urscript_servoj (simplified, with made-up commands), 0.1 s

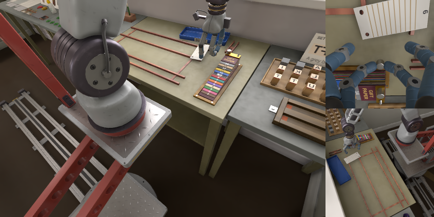R joints 10 28 123 0 29 -11, 747 -82 829, 0 0 -100, 100 1 0, 83, tips 19 -49 147, 18 50 147, -18 14 144, -18 -13 145. Torso joints 354. Base. Camera 174 -321 1225, 43 44 -78, 60 -79 -11
servoj([0.1820, 0.4924, 2.1414, -0.0017, 0.5059, -0.1880])
rq_move(88)
set_thumb([0.019, -0.049, 0.147])
set_index([0.018, 0.050, 0.147])
set_middle([-0.018, 0.014, 0.144])
set_ring([-0.018, -0.013, 0.145])
set_torso([0.354])
set_base([0.000, 0.000, 0.0000])

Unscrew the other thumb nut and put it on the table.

servoj([0.1810, 0.5490, 2.1481, 0.0033, 0.4405, -0.1947])
rq_move(87)
set_index([0.018, 0.049, 0.147])
set_middle([-0.018, 0.007, 0.142])
set_ring([-0.018, -0.005, 0.142])
set_base([0.000, 0.000, 0.0001])
